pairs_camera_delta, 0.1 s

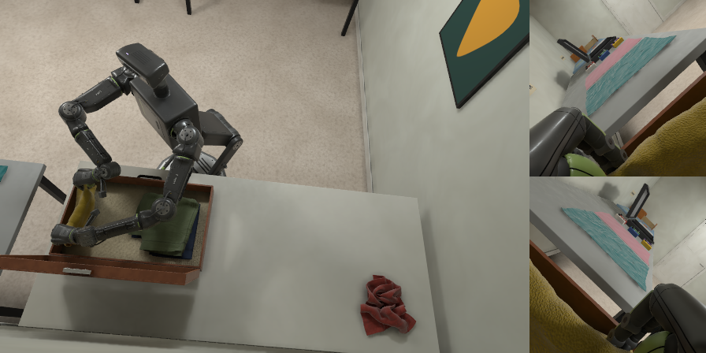R -826 50 1477, -42 37 83, -91 -10 -41, 8, tips 11 27 124, 22 49 125, 3 51 127, -13 48 121, -28 88 110. L -845 248 1377, -42 37 83, 88 37 28, 6, tips 25 -30 124, 22 -53 127, 6 -49 126, -12 -47 122, -28 -49 109. Base. Camera 1516, 10 -43 -90

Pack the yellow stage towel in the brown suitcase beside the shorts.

R: position x=+2 y=+0 z=-1 rotation rx=-0.2 ry=+6.5 rz=-3.2 grip=-8 thumb thumb_x=+8 thumb_y=+38 thumb_z=-15 index index_x=-2 index_y=-20 index_z=-9 middle middle_x=+2 middle_y=-14 middle_z=-8 ring ring_x=+1 ring_y=-4 ring_z=-2 little little_x=+1 little_y=+1 little_z=+0 | L: position x=+2 y=-1 z=-1 rotation rx=-0.3 ry=+6.6 rz=-3.2 grip=-6 thumb thumb_x=-5 thumb_y=-34 thumb_z=-14 index index_x=-3 index_y=+25 index_z=-12 middle middle_x=+0 middle_y=+12 middle_z=-6 ring ring_x=+0 ring_y=+0 ring_z=+0 little little_x=+0 little_y=-1 little_z=+0 | base forward=+0 left=+0 turn_left=+0.0
